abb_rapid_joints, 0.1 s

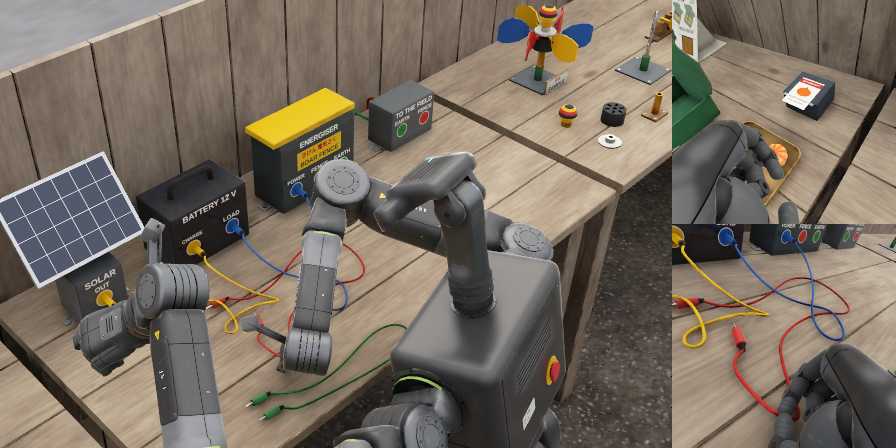R joints 117 -11 -104 106 -90 115 17, 393 35 12, 37 1 -93, 21 -98 7, 0, tips 18 39 105, 20 49 107, 7 45 62, -10 43 56, -22 42 51. L joints 153 70 -97 109 91 -95 86, 469 338 286, 21 -37 -90, -77 -64 8, 12, tips 17 -28 106, 17 -66 108, 6 -43 74, -10 -40 66, -21 -39 59. Torso joints 154. Base. Camera -244 975 1236, 38 -68 -63, -87 -49 0
T_ROB_R: MoveAbsJ [117.1,-10.9,-103.8,105.9,-90.0,114.8,17.4], vmax, fine, tool0;
T_ROB_R: g_MoveTo 0.0;
T_ROB_R: Set_thumb [18.1,38.5,105.1];
T_ROB_R: Set_index [19.8,48.7,107.5];
T_ROB_R: Set_middle [6.8,44.9,62.4];
T_ROB_R: Set_ring [-10.3,43.3,55.9];
T_ROB_R: Set_little [-22.0,41.7,50.9];
T_ROB_L: MoveAbsJ [152.5,70.3,-97.0,109.2,90.9,-95.4,85.7], vmax, fine, tool0;
T_ROB_L: g_MoveTo 11.6;
T_ROB_L: Set_thumb [17.1,-28.0,106.3];
T_ROB_L: Set_index [17.4,-66.2,107.8];
T_ROB_L: Set_middle [6.0,-43.0,73.7];
T_ROB_L: Set_ring [-9.7,-39.9,65.9];
T_ROB_L: Set_little [-21.2,-38.9,59.4];
Set_torso [154.3];
Set_base [0.0,0.0,0.0];

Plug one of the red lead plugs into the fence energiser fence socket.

T_ROB_R: MoveAbsJ [116.7,-11.2,-103.1,110.9,-87.7,115.6,23.4], vmax, fine, tool0;
T_ROB_R: Set_thumb [19.1,46.8,101.5];
T_ROB_R: Set_index [21.6,39.1,100.5];
T_ROB_R: Set_middle [6.8,44.9,62.8];
T_ROB_R: Set_ring [-10.8,43.7,55.3];
T_ROB_R: Set_little [-21.3,40.8,51.5];
T_ROB_L: g_MoveTo 12.1;
T_ROB_L: Set_thumb [17.6,-27.1,106.6];
T_ROB_L: Set_middle [5.7,-43.1,73.5];
T_ROB_L: Set_ring [-9.7,-39.9,65.8];
T_ROB_L: Set_little [-21.0,-38.9,59.4];
